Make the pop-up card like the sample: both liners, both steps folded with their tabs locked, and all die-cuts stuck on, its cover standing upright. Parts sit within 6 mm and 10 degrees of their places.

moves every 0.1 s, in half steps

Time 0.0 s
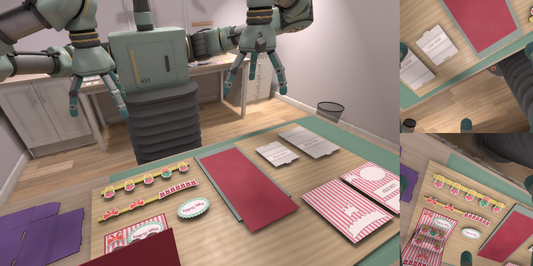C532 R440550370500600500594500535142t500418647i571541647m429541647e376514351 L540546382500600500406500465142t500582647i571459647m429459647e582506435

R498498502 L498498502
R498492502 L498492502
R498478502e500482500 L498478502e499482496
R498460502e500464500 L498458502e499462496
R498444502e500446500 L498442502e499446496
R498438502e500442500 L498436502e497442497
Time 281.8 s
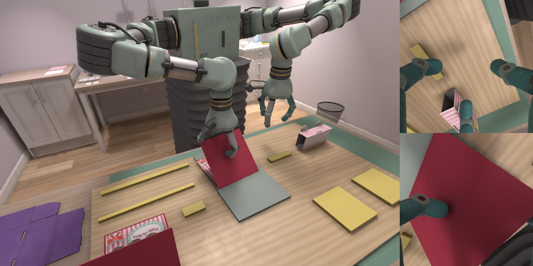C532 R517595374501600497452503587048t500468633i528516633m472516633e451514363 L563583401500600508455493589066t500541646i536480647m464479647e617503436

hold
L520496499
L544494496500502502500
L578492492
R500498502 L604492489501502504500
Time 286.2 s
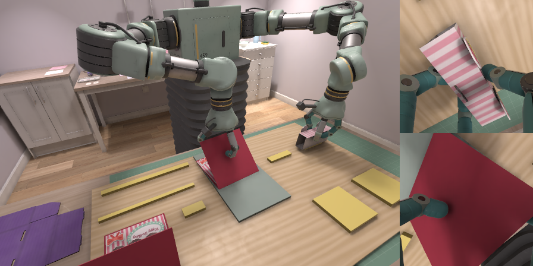C532 R518595374501600497452503587048t500468633i528516633m472516633e451514363 L603599396495599512458487590031t500529645i516488643m484487642e630513449

Li493509497m506509498
Lt500483494i495510497m504509498
Lm504510498
L500496502498498502500
L503494503495498507500i496511496m503511497
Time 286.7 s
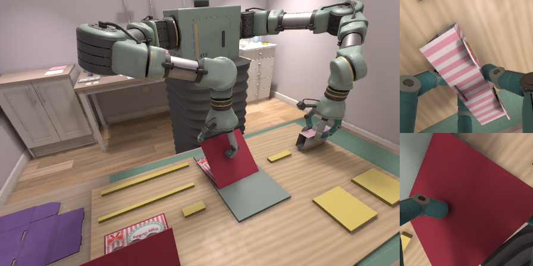C532 R518595374501600497452503587048t500468633i528516633m472516633e451514363 L603599396494599511457488590030t500529646i516488643m484488644e631513450

L503492505494500512500t500484495i491509495m509508495
L506492507492500512500
L503494505494500510500
L503494503497500507500i495509496m504509496
L498496502t500484493i497509497m501509497
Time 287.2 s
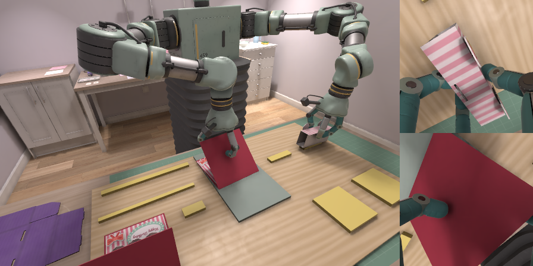C532 R518595374501600497452503587048t500468633i528516633m472516633e451514363 L604598396487599507458488590025t500529647i511488642m490487642e634514454

hold
Li499510498m500510498
hold
hold
L497474503501500496500t500485494i501510498m499510498
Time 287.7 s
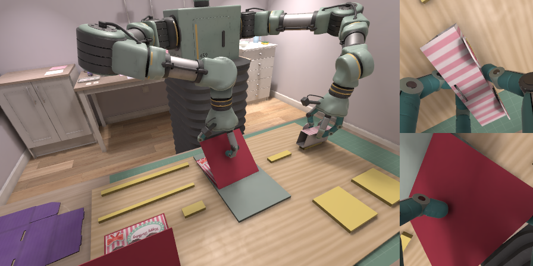C532 R518595374501600497452503587048t500468633i528516633m472516633e451514363 L604598396487599508458487590025t500529646i510488642m489488642e634514454

L494452501504500491500t500486495i502510499m498509499
L493434497505500487500t500487495i503509499m497509499
L491436498507500486500i504509499m496508500
L494456499m496508500
L496476501i504508500m496508500
